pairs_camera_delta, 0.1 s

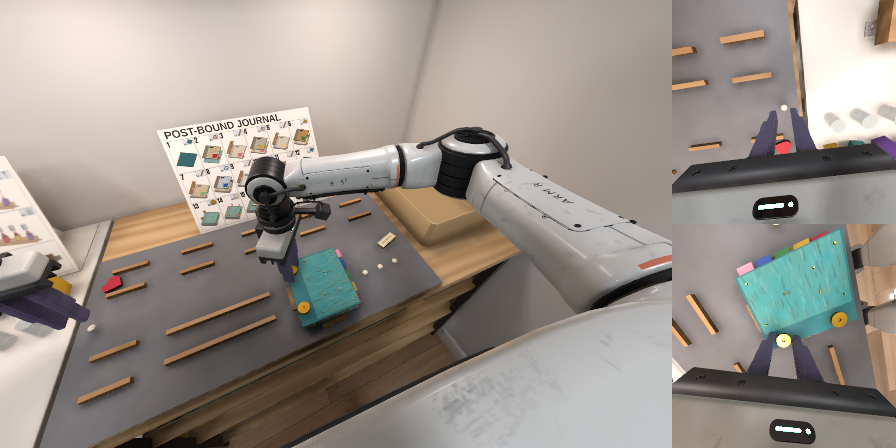R -108 110 542, 0 69 73, -14 72 -68, 33. L -528 186 445, -1 68 73, -92 29 -28, 25. Base. Camera 527, 0 -69 -73

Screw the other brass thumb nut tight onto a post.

R: position x=+0 y=+0 z=+0 rotation rx=+0.0 ry=-0.3 rz=-0.4 | L: position x=+0 y=+0 z=+0 | base forward=+0 left=+0 turn_left=+0.0
